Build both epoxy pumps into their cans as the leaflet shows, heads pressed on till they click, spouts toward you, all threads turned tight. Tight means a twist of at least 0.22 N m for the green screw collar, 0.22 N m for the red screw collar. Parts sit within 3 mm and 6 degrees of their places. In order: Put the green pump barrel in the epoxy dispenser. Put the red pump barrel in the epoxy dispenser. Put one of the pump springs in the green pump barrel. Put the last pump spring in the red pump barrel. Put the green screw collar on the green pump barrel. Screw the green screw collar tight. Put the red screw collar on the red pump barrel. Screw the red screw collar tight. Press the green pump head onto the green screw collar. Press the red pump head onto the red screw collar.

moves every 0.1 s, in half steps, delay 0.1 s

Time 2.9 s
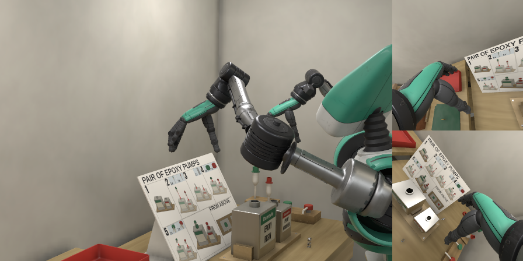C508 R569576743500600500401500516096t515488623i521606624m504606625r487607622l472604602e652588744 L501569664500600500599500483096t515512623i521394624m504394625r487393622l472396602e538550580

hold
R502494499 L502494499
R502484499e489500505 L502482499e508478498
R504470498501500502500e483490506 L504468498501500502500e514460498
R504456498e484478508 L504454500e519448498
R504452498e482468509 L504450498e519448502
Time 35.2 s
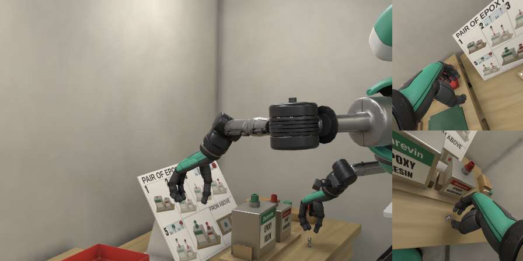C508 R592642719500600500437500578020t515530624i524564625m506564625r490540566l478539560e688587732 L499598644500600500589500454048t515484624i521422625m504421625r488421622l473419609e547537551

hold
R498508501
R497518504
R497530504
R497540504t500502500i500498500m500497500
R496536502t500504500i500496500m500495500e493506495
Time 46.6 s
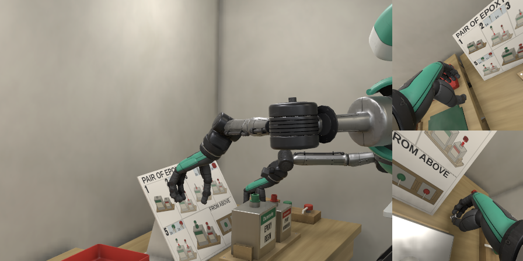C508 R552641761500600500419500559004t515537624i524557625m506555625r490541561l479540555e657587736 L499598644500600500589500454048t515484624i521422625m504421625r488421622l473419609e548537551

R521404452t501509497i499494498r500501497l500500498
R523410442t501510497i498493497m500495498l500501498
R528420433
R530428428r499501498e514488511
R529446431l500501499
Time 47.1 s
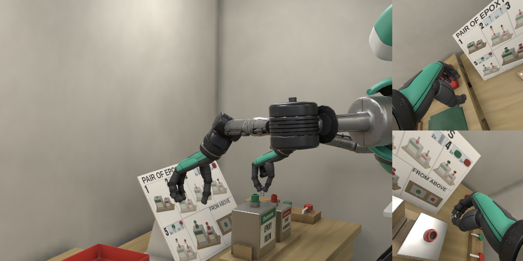C508 R558616748499600500420499560003t515537624i524556625m506554625r490541557l479541552e662583739 L499598644500600500589500454048t515484624i521422625m504421625r488421622l473419609e548537551

R524464440
R519484456
R513498472
R506506486t500509498i499494499m500497499r500501500
R503508492t500507498i499495499m500498499
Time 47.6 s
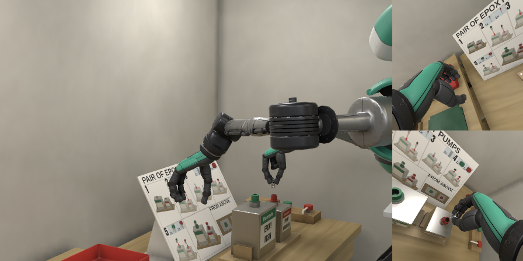C508 R564608734500600500420500560003t515537624i523556625m506554625r490542556l478542551e664583740 L499598644500600500589500454048t515484624i521422625m504421625r488421622l473419609e547537551

R501506497
Ri499495498
hold
R500500500
hold
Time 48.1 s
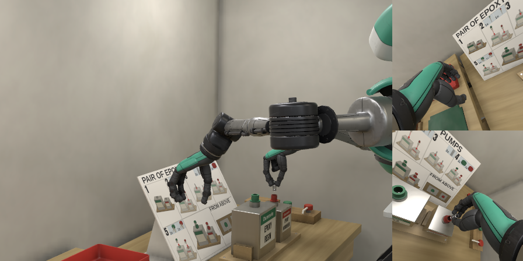C508 R565609733500600500420500560004t515537624i524556626m506555625r490543556l478542551e665583740 L499598644500600500589500454048t515484624i521422625m504421625r488421622l473419609e548537551

hold
R500502500
R501506497
R500510496
R500510496
R501508497
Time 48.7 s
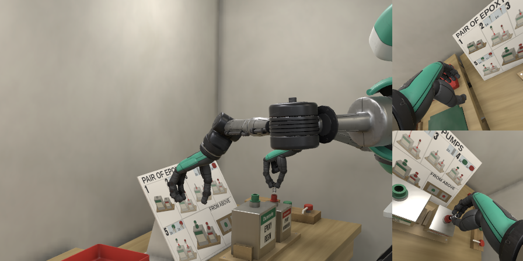C508 R565611733500600500420500560004t515537624i524556626m506555625r490543556l478542551e665584739 L499598644500600500589500454048t515484624i521422625m504421625r488421622l473419609e548537551

R500506500
R501506502
R501506502
R500506504
R500504504
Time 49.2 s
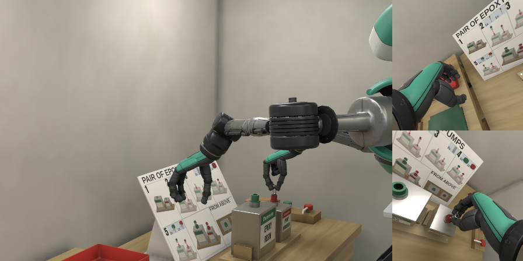C508 R565613733500600500420500560004t515537624i524556626m506555625r490543556l478542551e666584739 L499598644500600500589500454048t515484624i521422625m504421625r488421622l473419609e548537551

R501504502
R500506500
R500508500
R501508497
R501508497
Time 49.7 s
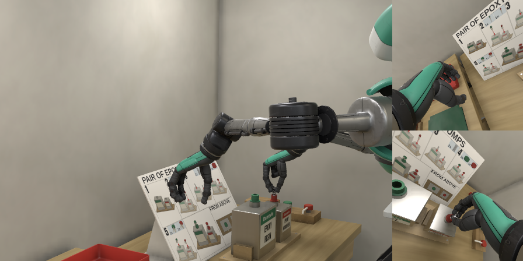C508 R565615733500600500420500560004t515537624i524556626m506555625r490543556l478542551e666585739 L499598644500600500589500454048t515484624i521422625m504421625r488421622l473419609e548537551

R499508498
R500504500
hold
hold
R500500500500504500500t500504499i499497499m500499500
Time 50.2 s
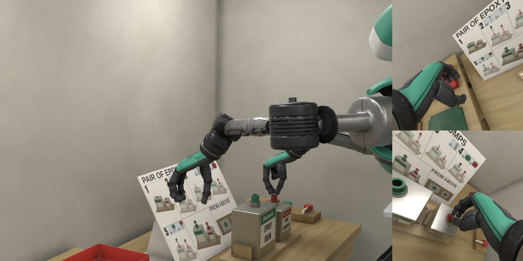C508 R565616733500600500420500560004t515537624i524556626m506555625r490543556l478542551e666585738 L499598644500600500589500454048t515484624i521422625m504421625r488421622l473419609e548537551

R500500500500508500500t500501500i500499500m500499500
R500500500500502500500t500499500i500501500m500501500
R500498500500494500500t500498500i500502500m500502500
Rt500498500i500502500m500503500
Rt500497500i500503500m500503500
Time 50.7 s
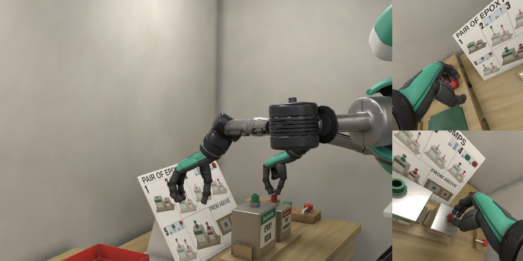C508 R564616733500600500420500560008t515535624i524558626m506556625r490543556l478542551e666585738 L499598644500600500589500454048t515484624i521422625m504421625r488421622l473419609e548537551

Rt500495500i500506500m500507500r500498502l500499501
Rt500499500i500502500m500503500r500497504l501498505
R501490497t500495500i500506500m500507500r500498506l500498504
R503480492500496500500t500491500i500509500m501510500l501498504
R507478472500490500500t500485500i500515500m501515500r500500502l501499504
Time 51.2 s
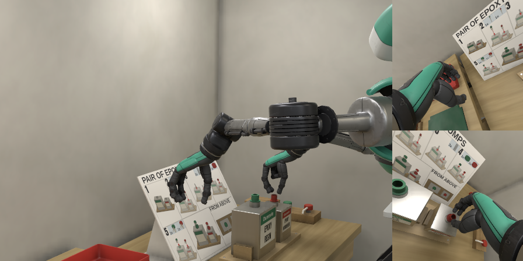C508 R565614733500600500420500560019t515530624i524564626m506564625r490540561l478540555e666585738 L499598644500600500589500454048t515484624i521422625m504421625r488421622l473419609e548537551

R511482448500484500500t500487500i500513500m500513500r500500502l501500504
R517492421500476500500m500508500r500500502
R520500399500470500500r500500502l500500502
R518506389500468500500r500500502
R513512389500468500500r500500502e491516486
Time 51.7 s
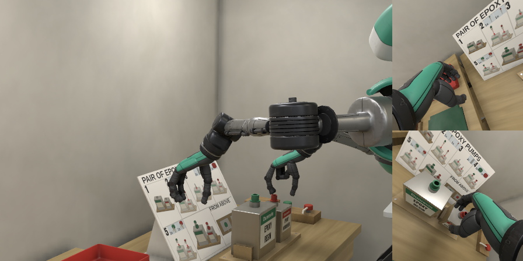C508 R569612714500600500409500542048t514515624i524579626m506579625r490540564l479539559e667586738 L499598644500600500589500454048t515484624i521422625m504421625r488421622l473419609e548537551

R508518387500468500500e482518482
R502520388498466501500
R495524389497466499500
R490530392499468498500
R480534394500468500500
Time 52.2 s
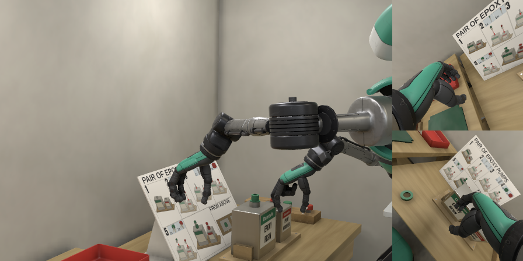C508 R570618684500600500401500513049t515515624i524579626m506579625r490540566l479539560e662592731 L499598644500600500589500454048t515484624i521422625m504421625r488421622l473419609e548536551

R473536398498466501500
R466542401498466501500
R460548408500468500500
R455556415500468500500
R455562424498468501500e452506465
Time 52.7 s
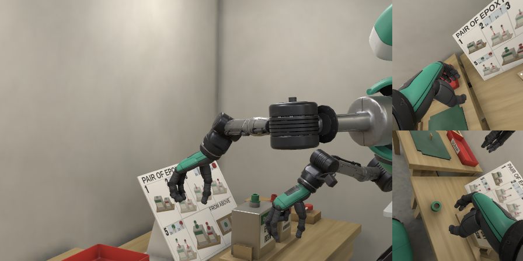C508 R562629657500600501402500483049t515515624i524579626m506579625r490540566l479539560e649598719 L499598644500600500589500454048t515484624i521422625m504421625r488421622l473419609e547536551

R462564443498472501500e464502475
R471558463498478501500
R482544482498486501500
R492532493498492501500
R497520499499494503500
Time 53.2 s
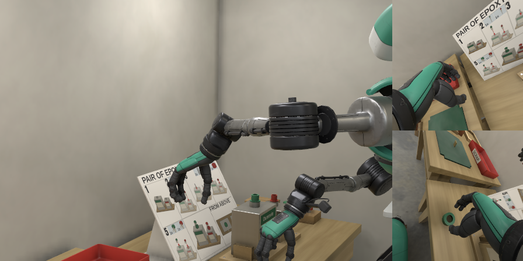C508 R555644645500600501407501463049t515515624i524579626m506579625r490540566l479539560e640599712 L499598644500600500589500454048t515484624i521422625m504421625r488421622l473419609e547536551

R500512500
R501508502
hold
hold
hold
R500508500
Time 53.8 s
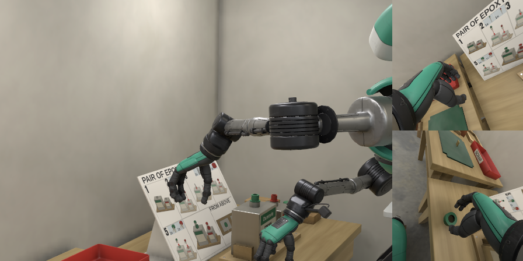C508 R555646645499600500408499461049t515515624i524579626m506579625r490540566l479539560e641600712 L499598644500600500589500454048t515484624i521422625m504421625r488421622l473419609e548536551

R499518503499500498500
R499528503
R500534504t500503500i500496500m500497500
R502532504t500505500i500494500m500495500
R501522502t500505500i500494500m500495500
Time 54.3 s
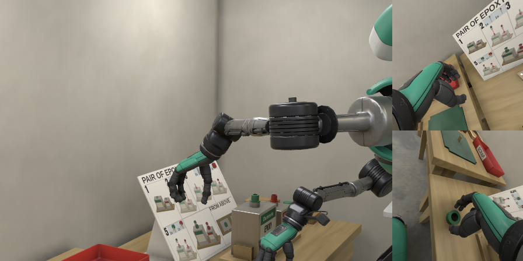C508 R554653646500600500408500461046t515516625i524577626m506577625r490540566l479539560e641600711 L499598644500600500589500454048t515484624i521422625m504421625r488421622l473419609e548537551

R500512500t500505500i500494500m500495500
Rt500504500i500493500m500495500
Rt500499500i500498500m500495500
Rt501505499i499497499m500498499
Rt502515497i499494498m500496498r500500498l500500498
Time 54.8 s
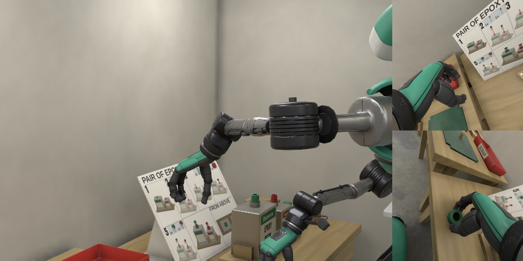C508 R554655646500600500408500461038t514518625i524571626m506571626r490540566l479539560e642601710 L499598644500600500589500454048t515484624i521422625m504421625r488421622l473419609e548536551

Rt502523494i499490497m500493497r500500497l501500497
Rt502523494i499489497m500491497
Ri499487497r500500497l501501497
R500496500m499490497r500500497
R500486500t502521495l500500498
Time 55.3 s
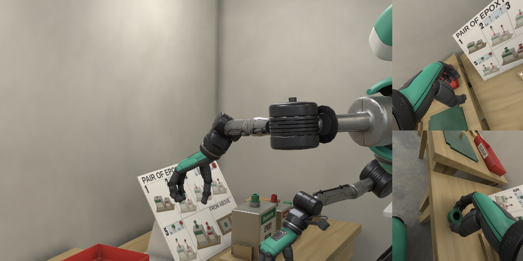C508 R554655646500600500408500461035t515521624i524571625m506571625r490540562l479540556e642601710 L499598644500600500589500454048t515484624i521422625m504421625r488421622l473419609e548537551

R499474503500498500500r500500497l500500498
R498458505500488500500
R498446510500478500500t502522495m500491497r500501497l500501498
R496432520500470500500
R495426531499466498500
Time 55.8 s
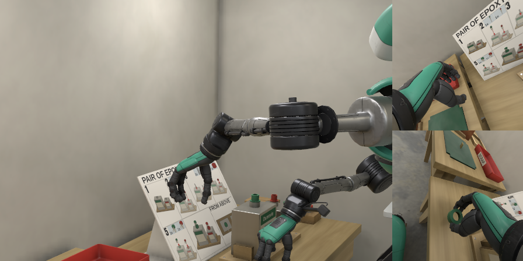C508 R554645647500600500413500451035t515521624i524571625m506571625r490540558l479540553e640598714 L499598644500600500589500454048t515484624i521422625m504421625r488421622l473419609e548536551

R494426543499464498500r500501499l500501498
R491430551499464498500
R492434557499464498500
R489436561499464498500r500501499
R488440563499462498500
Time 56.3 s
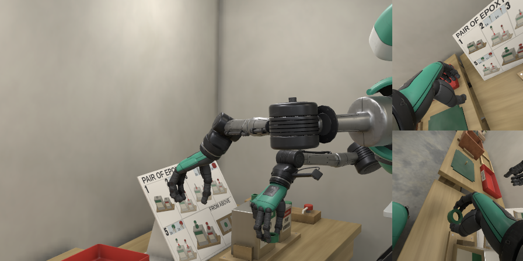C508 R552626660500600500434500425035t515521624i525571625m506571625r490541557l478541551e635587727 L499598644500600500589500454048t515484624i521422625m504421625r488421622l473419609e548536551

R490444567500462500500
R491446569500464500500
R489448570499464498500
R489450570499464498500
R489452570500464500500
